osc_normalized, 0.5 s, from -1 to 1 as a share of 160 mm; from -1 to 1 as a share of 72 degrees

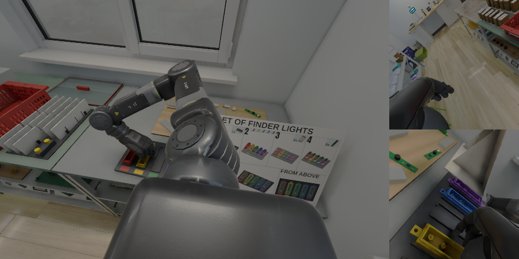R 264 -420 43, 1 0 -100, -100 7 -1, 26, tips 15 18 124, 15 76 125, 7 44 70, -10 41 61, -22 40 56. L 518 139 524, 0 0 -100, -100 0 0, 96, tips 15 12 123, 21 -106 124, 4 -106 125, -13 -107 122, -28 -104 102. Base. Head -81 47. Camera 24 -81 602, 7 -67 -74, -99 -15 4

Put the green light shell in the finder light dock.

[-0.379, -0.414, 0.220, 0.000, 0.000, 0.000, 0.44, 0.000, 0.000, 0.000, 0.000, 0.000, 0.000, 0.000, 0.000, 0.008, 0.000, 0.006, 0.020, 0.003, 0.000, 0.009, -0.002, 0.000, 0.001, 0.000, 0.000, 0.000, -1.00, 0.000, 0.000, 0.000, 0.000, 0.000, 0.000, 0.000, 0.000, 0.000, 0.000, 0.000, 0.000, 0.000, 0.000, 0.000, 0.000, 0.000, 0.000, 0.000, 0.000]
